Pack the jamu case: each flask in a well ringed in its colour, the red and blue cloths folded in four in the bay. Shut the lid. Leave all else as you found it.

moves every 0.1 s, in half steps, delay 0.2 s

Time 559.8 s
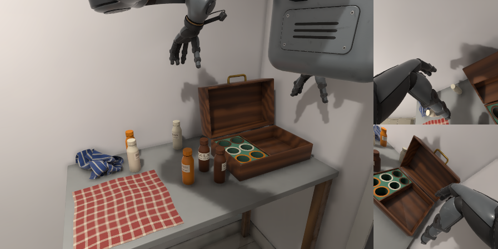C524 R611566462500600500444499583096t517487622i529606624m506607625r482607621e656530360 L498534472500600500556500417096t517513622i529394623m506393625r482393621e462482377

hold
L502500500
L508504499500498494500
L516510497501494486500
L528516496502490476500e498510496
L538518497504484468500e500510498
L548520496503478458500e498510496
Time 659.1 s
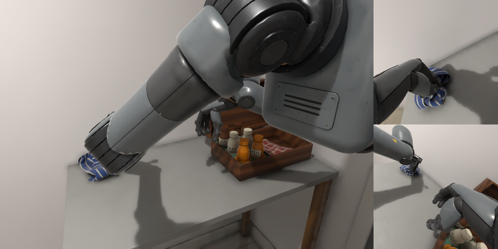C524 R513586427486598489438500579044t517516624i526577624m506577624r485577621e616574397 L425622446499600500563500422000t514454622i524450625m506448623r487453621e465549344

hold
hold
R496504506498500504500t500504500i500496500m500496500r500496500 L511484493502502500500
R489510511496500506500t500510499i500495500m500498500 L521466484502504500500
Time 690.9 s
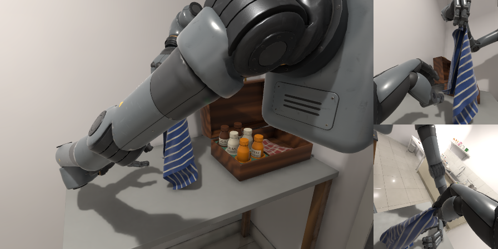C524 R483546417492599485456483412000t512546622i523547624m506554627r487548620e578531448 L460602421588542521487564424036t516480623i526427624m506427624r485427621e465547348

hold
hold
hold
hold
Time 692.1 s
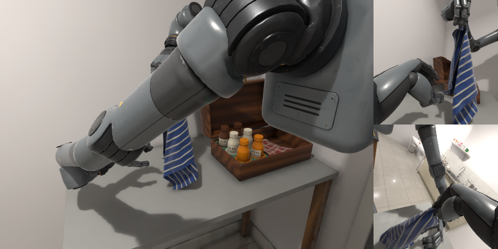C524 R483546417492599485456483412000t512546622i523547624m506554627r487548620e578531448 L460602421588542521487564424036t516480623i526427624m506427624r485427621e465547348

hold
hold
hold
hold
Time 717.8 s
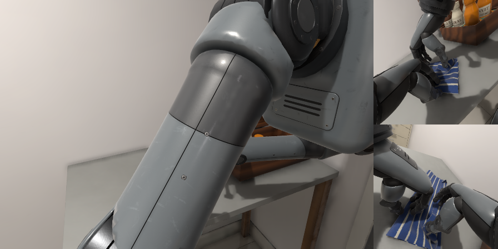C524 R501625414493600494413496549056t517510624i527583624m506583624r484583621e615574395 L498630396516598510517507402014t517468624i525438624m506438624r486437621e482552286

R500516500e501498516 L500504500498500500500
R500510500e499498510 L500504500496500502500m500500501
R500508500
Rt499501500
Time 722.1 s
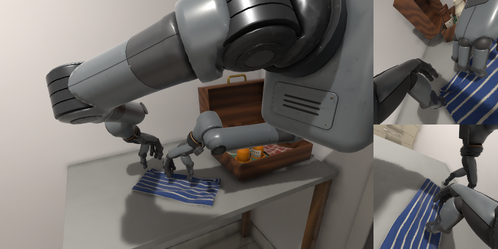C524 R487620419500600501408500539056t517510623i527583624m506583624r484583621e599570413 L459619442502600501444502417056t517489624i527417625m506417625r484417621e452527347

R500500502 L500502500
hold
hold
R496510502500498500500 L510506497498500496500
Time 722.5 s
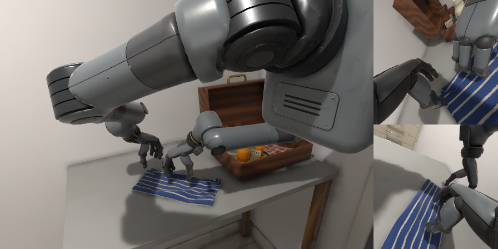C524 R487620419500600501408500539056t517510623i527583624m506583624r484583621e599570413 L459619442501600502444502417056t517489624i527417625m506417625r484417621e452527347

R490520501500494500500 L520512496499500492500
R490528503498494500500 L531520494499500490500
R492532503498496500500 L533526494497498490500
R496530502 L526532496497498492500
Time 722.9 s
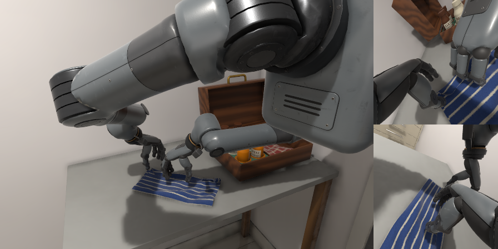C524 R485624419500600500407500536056t517510623i527583624m506583624r484583621e598569413 L464622441506600501444504418056t517489624i527417625m506417625r484417621e453529347

R498522500500498500500 L514532499
R500518500 L504526498500500498500
R500512500 L502516498
L500508500
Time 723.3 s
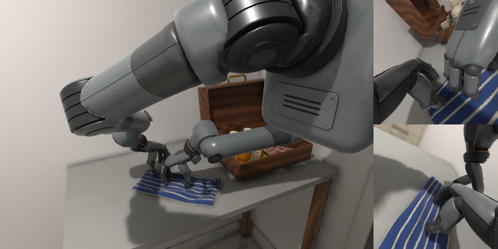C524 R484629420501600500406501534056t517510623i527583624m506583624r484583621e596569412 L467629440510599499445505417056t517489624i527417625m506417625r484417621e456534349

R502504498
hold
hold
Rm500501500 L502500506
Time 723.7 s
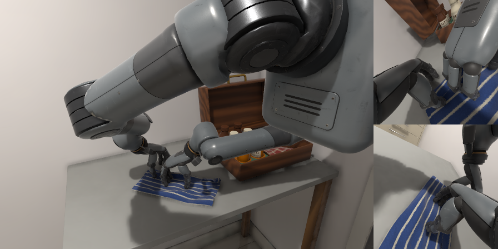C524 R484629420500600500406500535056t517510623i527583624m506583624r484583621e596569412 L468630440510599500444505417056t517490624i527417625m506417625r484417621e456535349

Rm500501501 L504500520
Rt500501500 L508502531
Ri500500501m500501501 L511502537
L511500539
L511500539t499498500
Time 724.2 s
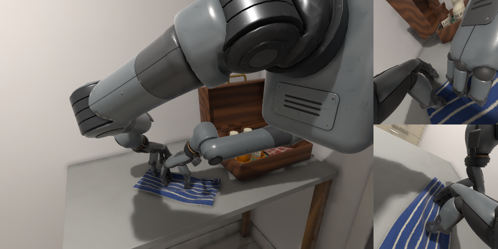C524 R484629420500600500406500535056t517510623i527583624m506583624r484583621e596569412 L468630444510599499445505417057t517490624i527417625m506417625r484417621e458536352

L511500539
L509500539
Ri500499499 L509500537t499497500
L509500535
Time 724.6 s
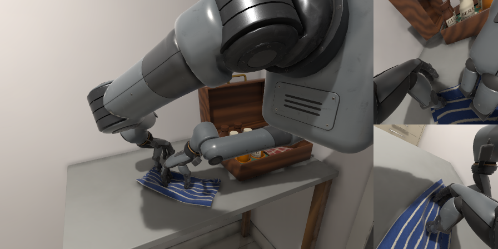C524 R484629420500600500406500535055t517511623i527583625m506583625r484583621e596569412 L471629454510599499445505417057t517490624i527417625m506417625r484417621e464538362

L506500527t500499500
hold
Lt500501500
hold
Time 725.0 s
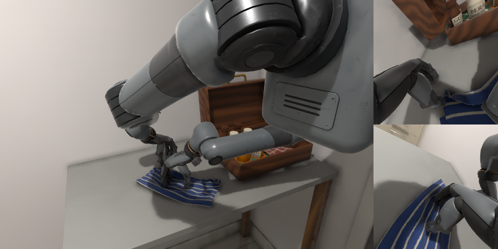C524 R484629420500600500406500535055t517511623i527582624m506583625r484583621e596569412 L473629460510599500444505417055t516489624i527417625m506417625r484417621e468538367

hold
hold
hold
L496502498
L488502493
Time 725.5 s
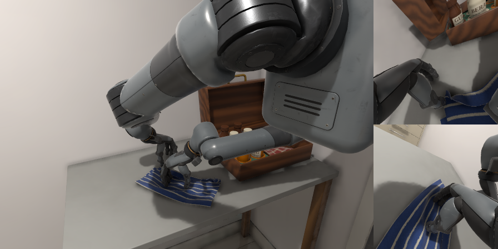C524 R484629420500600500406500535055t517511623i527582624m506583625r484583621e596569412 L473629460510599500444505417056t516489624i527417625m506417625r484417621e469538367

L481502491
L479502488
L479502488
L479502488
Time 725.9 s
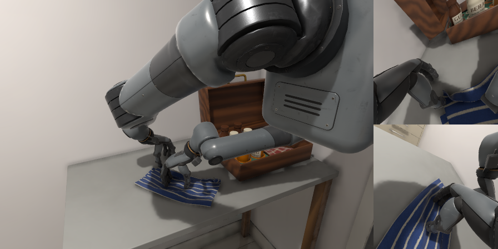C524 R484629420500600500406500535055t517511623i527582624m506583625r484583621e596569412 L469630458510599500445505417056t516489624i527417625m506417625r484417621e468538366

Rm500501500 L484502493t501501500
hold
hold
L500502500
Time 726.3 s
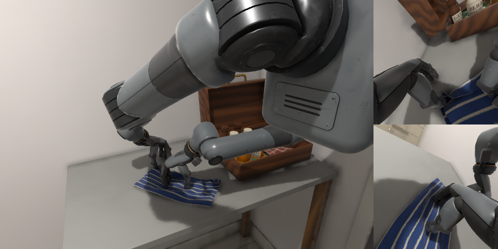C524 R484629420500600500406500535055t517511623i527582624m506583624r484583621e596569412 L466630456510599500445505417056t517489624i527417625m506417625r484417621e467538365

Ri500501500
Rt500499500 L498492500t500501500
Rm500501501 L494474502
Ri500500501 L488456499
L481448489
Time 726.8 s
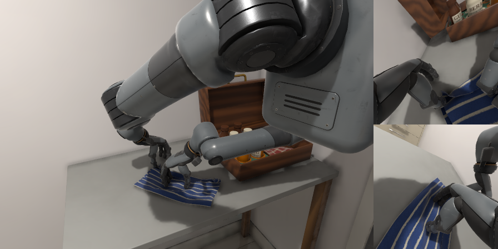C524 R484629420500600500406500534056t517511623i527583624m506583624r484583621e596569412 L466627456510599500445505417056t517490624i527417625m506417625r484417621e465537364

L466450467502498498500
L450458440504496496500e449472428
R500506500 L440464419504494496500e448466414
L438466413502494496500
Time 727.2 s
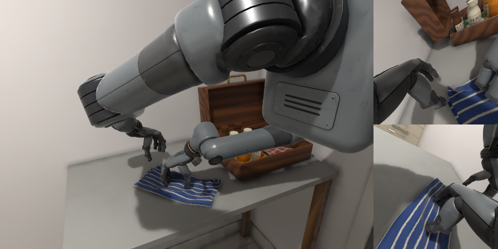C524 R484629420500600500406500534056t517510623i527583625m506583625r484583621e596569412 L459616449511599502446507416056t517490624i527417625m506417625r484417621e456531353

R502506500 L440466415502494496500
Ri500501499 L438466417504494496500
L438468417504494496500
L440468419502494496500
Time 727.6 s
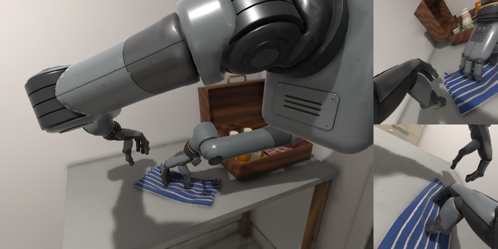C524 R484629420500600500406500534056t517510623i527582625m506583625r484583621e596569412 L446609430513599505450511414056t517490624i527417625m506417625r484417621e448525333

L451474432502496498500e492470449
L464482451502496498500
R502508502 L478488472
L491496489
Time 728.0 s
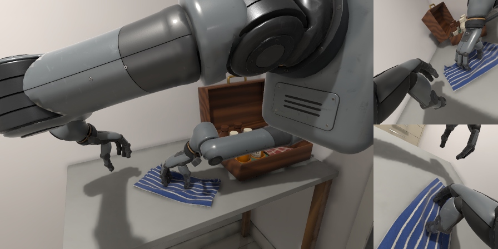C524 R484629419500600500406500534056t517510623i527583624m506583625r484583621e596569412 L435603415514599508454514412056t517490624i527417625m506417625r484417621e447519321

hold
Rt500501500
L500500502
Rt500505500i499495500m500495500r500495500
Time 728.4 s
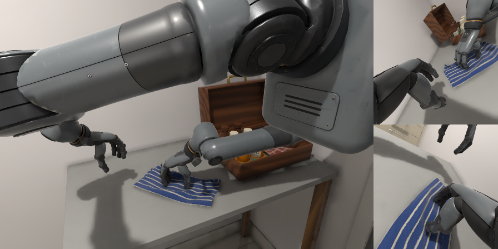C524 R484629420500600500406499534056t517510623i527583624m506583624r484583621e596569412 L434602414514599508454514412056t517490624i527417625m506417625r484417621e447519320

hold
Rt500505500i499495500r500495500
R504506500t500505500i500495500m500495500r500495500
Ri500495500m500495500r500495500
Rt500504500r500495500
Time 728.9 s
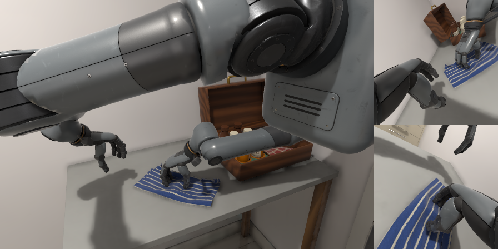C524 R484629420500600500406500534048t516514623i526578624m506579624r485578621e596569412 L434602414514599508454514412056t517490624i527417625m506417625r484417621e447519320

Rt500504500i500496500m500496500r500495500
R502508502t501504500i500496500m500496500r500495500
Rt501505500i500496500m500496500r500495500
Ri500496500m500496500r500495500
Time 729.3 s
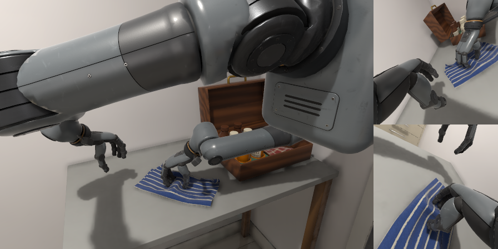C524 R484629419500600500406500534040t516517624i526574624m506574624r485572621e596569412 L434602414514599508454514412056t517490624i527417625m506417625r484417621e447519320

Rt500505500i500496500m500496500r500495500
Rt500505500i500496500m500496500r500495500
Rt500505500i500496500m500496500r500495500
R504506500t500506500i500496500m500496500r500495500
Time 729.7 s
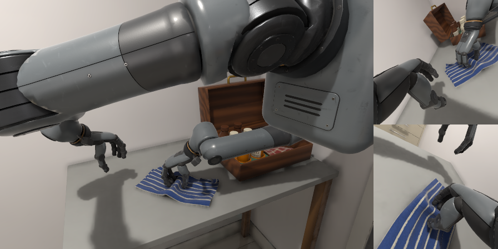C524 R484629420500600500406500534034t517519624i526571624m506570624r486566621e596569412 L434602414514599508454514412056t517490624i527417625m506417625r484417621e447519320

Rt500506500i500496500m500496500r500495500
Rt501506499i500496500m500496500r500495500
R502508502t501507499i500496500m500496500r500495500
Rt501506500i500496500m500496500r500495500
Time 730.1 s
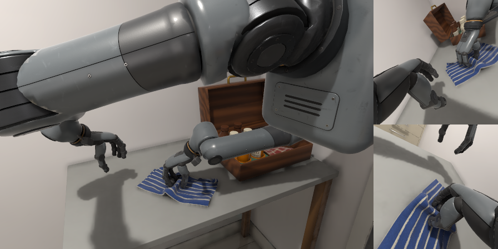C524 R484629419500600500406500534024t516524624i525566624m506564624r486559621e596569412 L434602414514599508454514412056t517490624i527417625m506417625r484417621e447519320

Ri500496500m500496500r500495500
Rt500504500i500496500m500496500r500495500
Rt500506500i500495500m500496500r500495500
Rt500506500i500495500m500496500r500495500
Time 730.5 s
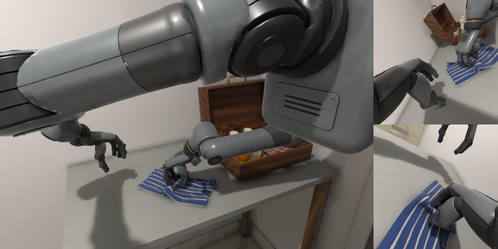C524 R484629419500600500406500534014t517529624i525562625m506560624r487553621e596569412 L434602414514599508454514412056t517490624i527417625m506417625r484417621e447519320

R502506502t500506500i500495500m500495500
Rt500506500i500495500m500495500
Rt500507500i499494500m500495500
Rt500507500i499494500m500495500
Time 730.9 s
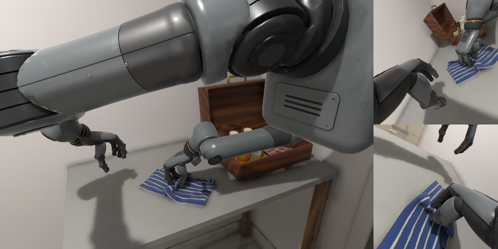C524 R484629419500600500406500534006t517534624i524557625m506555624r487548621e596569412 L434602414514599508454514412056t517490624i527417625m506417625r484417621e447519320

Rt500503499i499493499m500494500
Rt501514496i499492497m500495498
Rt504531488i499483493m500491495
Rt506545477i498476488m500487492
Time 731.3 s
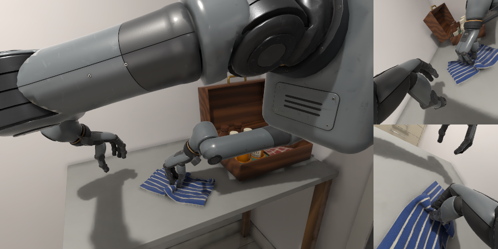C524 R484629419500600500406500534001t516534625i524553626m506551626r487548621e596569412 L434602414514599508454514412056t517490624i527417625m506417625r484417621e447519320

Rt507548474i498474487m500485492
Ri498473486
Rt508546474
hold
Rm500484491
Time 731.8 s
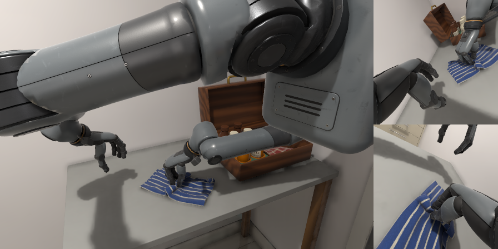C524 R484629419500600500406500534000t515537625i524552625m506553626r487548621e596569412 L434602414514599508454514412056t517490624i527417625m506417625r484417621e447519320

hold
R500494500
R502480502
R502468502
R504462500
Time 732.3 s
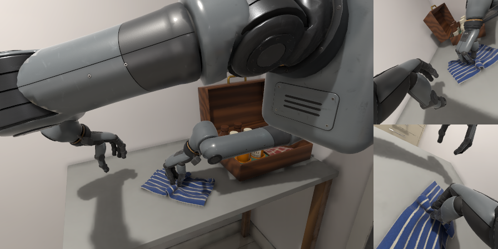C524 R484627420500600500406500534000t515537625i524552625m506553626r487548621e596569412 L434602414514599508454514412056t517490624i527417625m506417625r484417621e447519320

R502468500
hold
hold
R500500500
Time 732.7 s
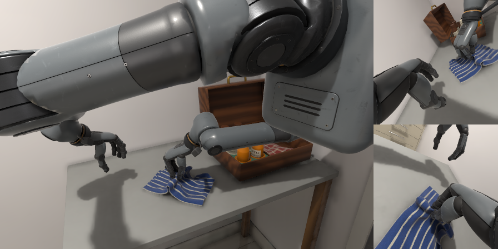C524 R484621420500600500406500534000t515537625i524552625m506553626r487548621e597569414 L434602414514599508454514412056t517490624i527417625m506417625r484417621e447519320

hold
hold
hold
hold
hold
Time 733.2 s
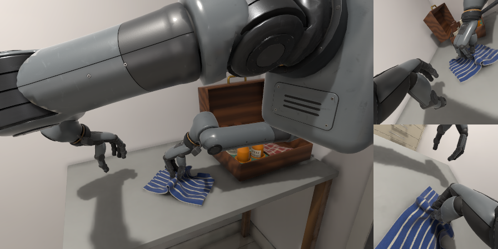C524 R484621420501600500406501534000t515537625i524552625m506553626r487548621e597569414 L434602414514599508454514412056t517490624i527417625m506417625r484417621e447519320

hold
R502488498502502506500
R506472496505504514500
R512456495506504521500
R515446493508504525500
R515442491510506527500
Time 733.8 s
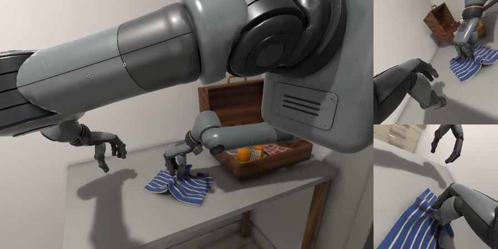C524 R485617419494600502407493536000t514537625i524552625m506553626r487548621e602570412 L434602414514599508454514412056t517490624i527417625m506417625r484417621e447519320

R515442491510506527500
R515440493510506529500
R513440493510506529500e542506475
R516438497510508527500e536504475
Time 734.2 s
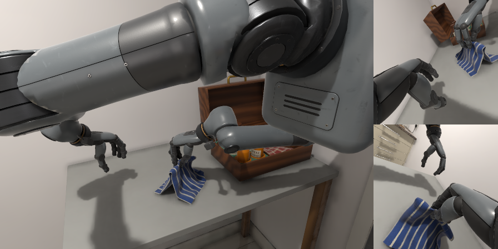C524 R488604418474596510412472539000t514537624i524552625m506553626r487548621e613572406 L434602414514599508454514412056t517490624i527417625m506417625r484417621e447519320

R520436505510512525500
R524432522513520517500
R531428536515528509500
R532426549516532503500
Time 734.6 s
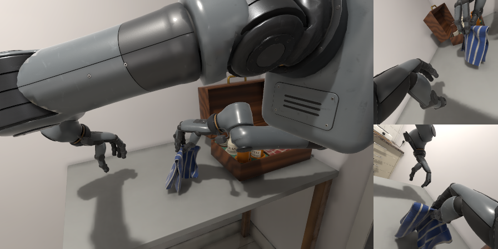C524 R491590419457588520423453542000t514537624i524552625m506553626r487548621e620573400 L434602414514599508454514412056t517490624i527417625m506417625r484417621e447519320

R534430555516534499500e487502491
R534434557516534497500
R536434559514534495500
R542434559512536495500e476498526
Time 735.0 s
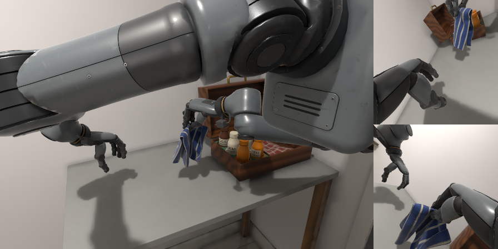C524 R499574430462584540435445553000t514538624i524552625m506553626r487548621e618574397 L434602414514599508454514412056t517490624i527417625m506417625r484417621e447519320

R547438562510536495500e479496537
R559450565505532492500e487498519
R571460566499530490500e494500506
R580474562491526489500e504500500
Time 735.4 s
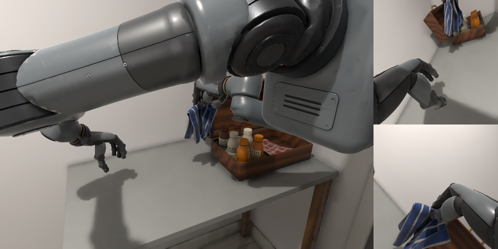C524 R509560444478581555449443564000t514538624i524552625m506553626r487548621e614574401 L434602414514599508454514412056t517490624i527417625m506417625r484417621e447519320

R586486561485524489500e510500497
R592494559483522489500e514500497
R592500559481520491500e514500497
R592502559481518491500e510500501
